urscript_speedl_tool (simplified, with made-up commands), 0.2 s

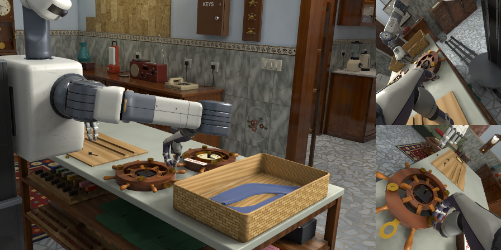R -41 526 1460, 0 100 -1, -74 0 67, 7, tips 15 36 124, 24 58 126, 6 57 125, -10 41 66, -21 39 59. L -405 468 1610, 0 100 0, -70 0 71, 96, tips 15 12 123, 24 -101 126, 6 -106 126, -10 -40 66, -22 -39 60. Base. Camera 599, 1 25 97, 100 -3 0

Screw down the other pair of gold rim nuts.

right: speedl(in_tool([0.001, -0.003, 0.007, 0.00, 0.00, 0.00]), a=5)
right: rq_move(238)
right: set_thumb([0.000, 0.000, 0.000])
right: set_index([0.000, 0.000, 0.000])
right: set_middle([0.000, 0.000, 0.000])
right: set_ring([0.000, 0.000, 0.000])
right: set_little([0.000, 0.000, 0.000])
left: speedl(in_tool([0.000, 0.000, 0.000, 0.00, 0.00, 0.00]), a=5)
left: rq_move(0)
left: set_thumb([0.000, 0.000, 0.000])
left: set_index([0.000, 0.000, 0.000])
left: set_middle([0.000, 0.000, 0.000])
left: set_ring([0.000, 0.000, 0.000])
left: set_little([0.000, 0.000, 0.000])
set_base([0.000, 0.000, 0.00])
